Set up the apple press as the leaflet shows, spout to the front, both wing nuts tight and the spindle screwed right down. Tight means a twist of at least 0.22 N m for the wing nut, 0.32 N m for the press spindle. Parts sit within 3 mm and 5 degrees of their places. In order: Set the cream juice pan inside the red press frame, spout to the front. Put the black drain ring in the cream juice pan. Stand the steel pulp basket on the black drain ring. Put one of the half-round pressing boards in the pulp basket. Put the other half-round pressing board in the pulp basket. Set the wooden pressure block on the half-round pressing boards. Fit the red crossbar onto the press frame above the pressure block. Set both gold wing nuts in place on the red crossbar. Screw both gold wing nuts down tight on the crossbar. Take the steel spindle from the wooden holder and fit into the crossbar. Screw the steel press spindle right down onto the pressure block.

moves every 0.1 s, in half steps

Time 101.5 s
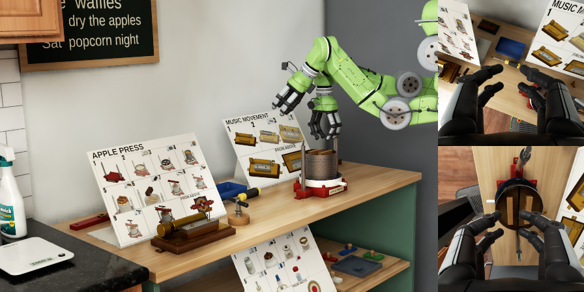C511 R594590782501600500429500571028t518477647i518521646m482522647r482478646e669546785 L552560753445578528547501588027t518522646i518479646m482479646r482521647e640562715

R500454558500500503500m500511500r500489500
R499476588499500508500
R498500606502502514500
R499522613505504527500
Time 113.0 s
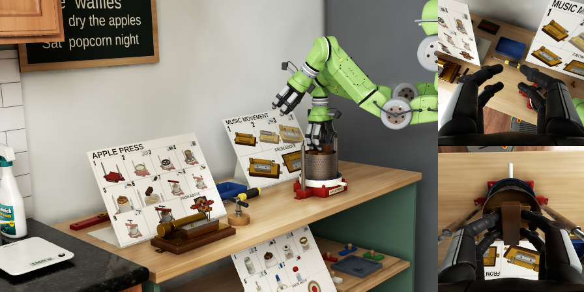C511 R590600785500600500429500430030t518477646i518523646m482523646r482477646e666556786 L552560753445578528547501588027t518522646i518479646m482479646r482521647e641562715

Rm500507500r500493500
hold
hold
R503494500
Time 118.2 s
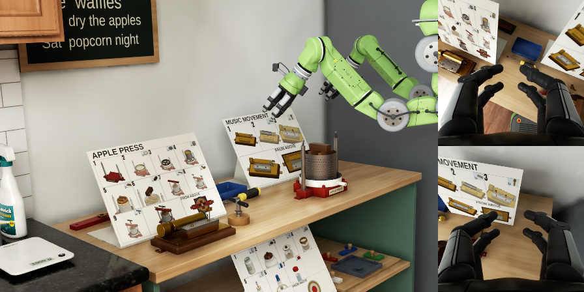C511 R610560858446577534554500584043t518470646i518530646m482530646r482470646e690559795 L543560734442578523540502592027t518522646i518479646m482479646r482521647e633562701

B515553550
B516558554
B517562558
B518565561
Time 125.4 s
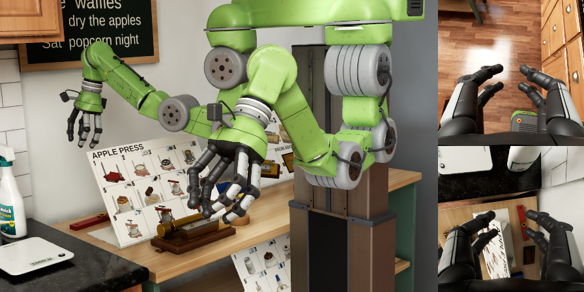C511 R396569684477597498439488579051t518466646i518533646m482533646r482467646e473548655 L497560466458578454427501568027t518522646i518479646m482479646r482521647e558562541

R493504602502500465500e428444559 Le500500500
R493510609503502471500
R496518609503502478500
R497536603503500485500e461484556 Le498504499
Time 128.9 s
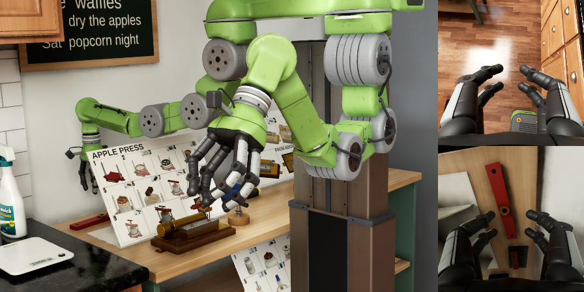C511 R394616722500600500438500579051t518466646i518534646m482534646r482467646e456555676 L497555466459578454427502568027t518522646i518479646m482479646r482521647e558557541

hold
hold
Re500488500 Le500502500
hold
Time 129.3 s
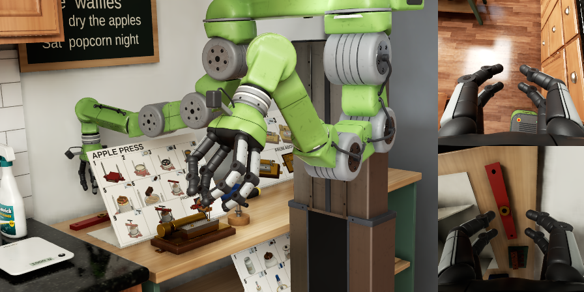C511 R394616722500600500438500579051t518466646i518534646m482534646r482467646e456555676 L497555466459578454427502568027t518522646i518479646m482479646r482521647e558557541

hold
hold
hold
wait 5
R499498497 B498500500
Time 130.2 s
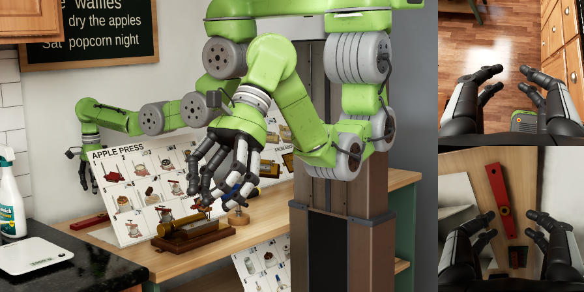C511 R394616722500600500438500579051t518466646i518534646m482534646r482467646e456554676 L497555466458578454427502568027t518522646i518479646m482479646r482521647e558557541

R496498492 B495500500
R492498490 B493500500
R491496489 B491500500
R486496485 B488500500
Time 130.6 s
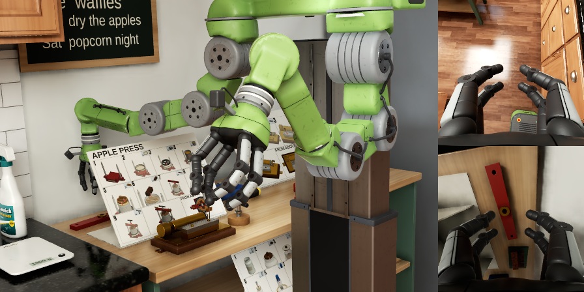C511 R394616722500600500438500579051t518466646i518534646m482534646r482467646e457553677 L499555467459578454427502568027t518522646i518479646m482479646r482521647e559557542

R484498481 B486500500
R482498480 B485500500
R479498478 B485500500
R477496477 B484500500
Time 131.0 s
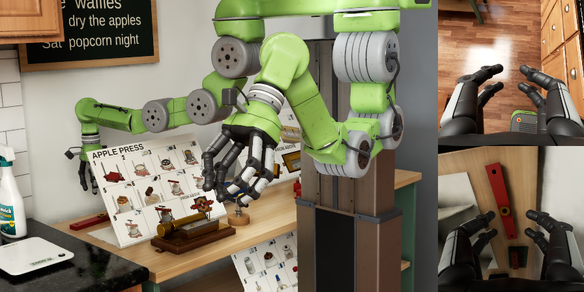C511 R394616722500600500438500579051t518466646i518534646m482534646r482467646e458552680 L503555472459578454427502568027t518522646i518479646m482479646r482521647e564557546

R479498478 B484500500
R479498478 B484500500
R480496479 B485500500
R484498481 B486500500
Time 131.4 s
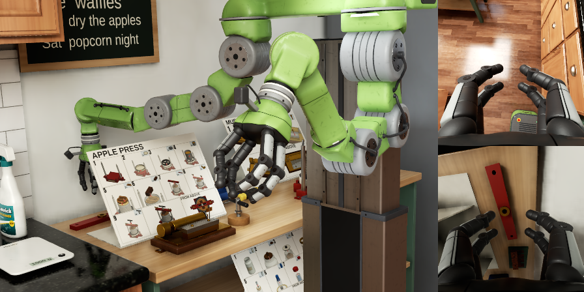C511 R394616722500600500438500579051t518466646i518534646m482534646r482467646e460550683 L508555476459578454427502568027t518522646i518479646m482479646r482521647e569557550

R486498485 B488500500
R487498486 B491500500
R491496489 B493500500
R496498492 B495500500
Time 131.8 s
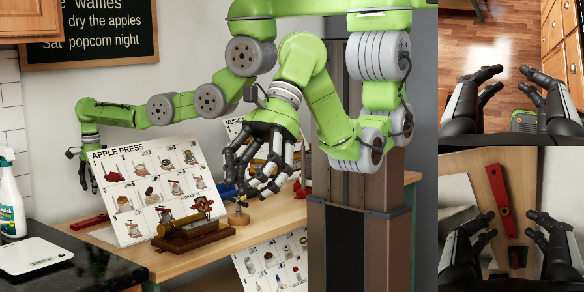C511 R394616722500600500438500579051t518466646i518534646m482534646r482467646e461548684 L511555479458578454427502568027t518522646i518479646m482479646r482521647e572557553

hold
hold
hold
R503500499
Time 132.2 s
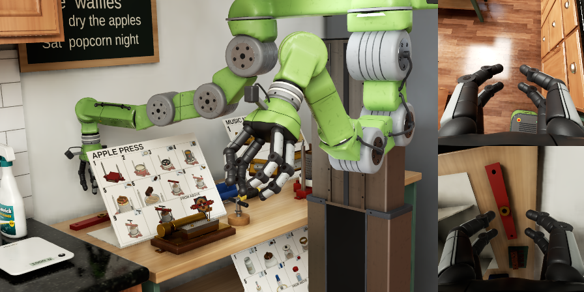C511 R394616722500600500438500579051t518466646i518534646m482534646r482467646e461548685 L511555479459578454427502568027t518522646i518479646m482479646r482521647e572557554

R507512497498494499500
R515536493495484497500e495498504
R523560487493472495500
R526564487493470495500
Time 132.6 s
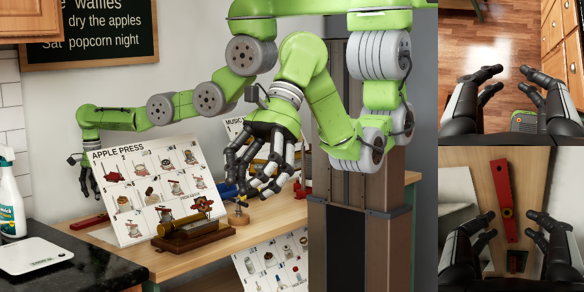C511 R396623720503600497430504572051t518466646i518534646m482534646r482467646e461549685 L511555479459578454427502568027t518522646i518479646m482479646r482521647e572557554

R520546489495480497500
R509516494498492499500
hold
hold
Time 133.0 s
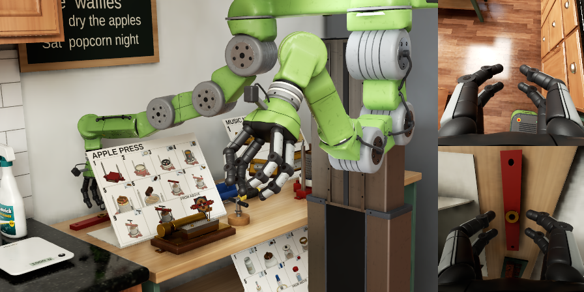C511 R398629719505600496424506565051t518466646i518534646m482534646r482467646e461551685 L511555479459578454427502568027t518522646i518479646m482479646r482521647e572557554

R504496501
hold
hold
R504498501
hold
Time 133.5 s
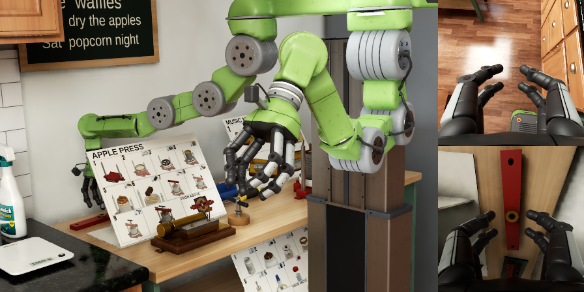C511 R398629719505600496424506565051t518466646i518534646m482534646r482467646e462551685 L511555479459578454427502568027t518522646i518479646m482479646r482521647e572557554

hold
hold
R503516499498500499500
R501534498
R501538498499500497500
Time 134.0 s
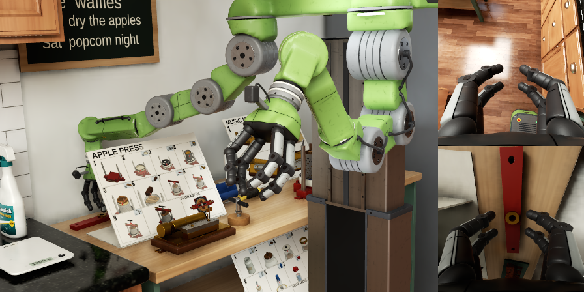C511 R398632719506600495424508565051t518466646i518534646m482534646r482467646e460549686 L512555479458578454427502568027t518522646i518479646m482479646r482521647e572557554

R501530498
R501516498
hold
hold
